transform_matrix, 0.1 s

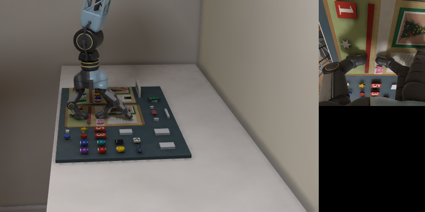R 498 164 869, 3 0 -100, 99 -13 3, 22, tips 0 -26 158, 30 122 160, 0 19 160, -30 124 157. Camera 249 -1532 1542, 26 90 -34, 96 -27 3
matrix: 0.128 0.991 0.030 0.498 0.992 -0.128 -0.002 0.164 0.001 0.030 -1.000 0.869; gripper: 0.022; thumb: 0.000 -0.026 0.158; index: 0.030 0.122 0.160; middle: 0.000 0.019 0.160; ring: -0.030 0.124 0.157

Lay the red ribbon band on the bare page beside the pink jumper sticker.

gripper: 0.021; thumb: 0.000 -0.025 0.158; index: 0.030 0.124 0.158
